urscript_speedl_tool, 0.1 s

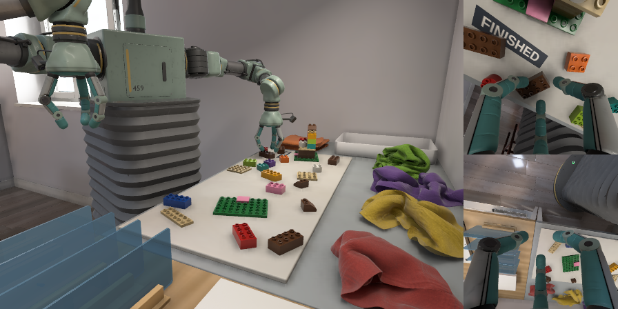R -310 78 608, 0 100 0, 74 0 67, 47, tips 0 -31 146, 27 16 147, -27 16 147. L 157 263 1182, 0 100 0, 60 0 -80, 47, tips 0 32 146, 27 -16 147, -27 -16 147. Base. Camera 317, 0 24 97, 100 0 0

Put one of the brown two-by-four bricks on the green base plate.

speedl(in_tool([0.000, 0.000, 0.000, 0.00, 0.00, 0.00]), a=5) # right
rq_move(171) # right
set_thumb([0.000, 0.000, 0.000]) # right
set_index([0.000, 0.000, 0.000]) # right
set_middle([0.000, 0.000, 0.000]) # right
speedl(in_tool([-0.002, 0.001, 0.012, 0.00, 0.00, 0.00]), a=5) # left
rq_move(171) # left
set_thumb([0.000, 0.000, 0.000]) # left
set_index([0.000, 0.000, 0.000]) # left
set_middle([0.000, 0.000, 0.000]) # left
set_base([0.000, 0.000, 0.00])
